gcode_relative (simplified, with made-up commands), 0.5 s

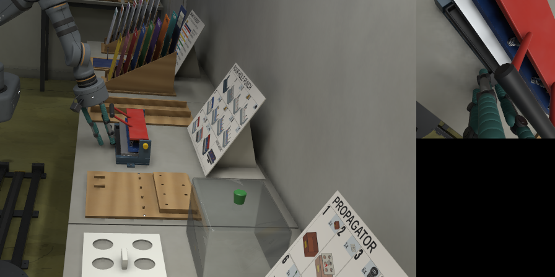R 447 34 17, 36 3 -93, 93 11 36, 34. Base. Camera 380 -1804 742, 20 91 -35, 98 -17 12

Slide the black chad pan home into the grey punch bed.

G91 G1 X-29.7 Y0.9 Z51.6 A-0.1 B2.6 C-2.4 S69.0
